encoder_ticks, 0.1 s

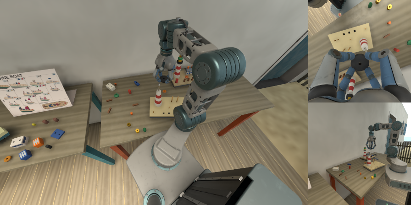R joints 72 -59 -10 109 2 81 -10, 383 -224 299, 0 -1 -100, 100 -9 0, 47, tips 0 -31 157, 33 0 157, 0 35 157, -33 0 157. Torso joints 591. Base. Head -35 54. Camera -1 121 754, 48 -34 -81, -58 -82 0
2864,1378,1935,3284,2074,2973,1937,47,0,-31,157,33,0,157,0,35,157,-33,0,157,591,0,0,2048,1647,2666

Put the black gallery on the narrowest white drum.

2832,1371,1934,3298,2047,2962,2002,32,0,-23,154,18,0,152,0,20,152,-18,0,152,591,0,0,2048,1647,2666
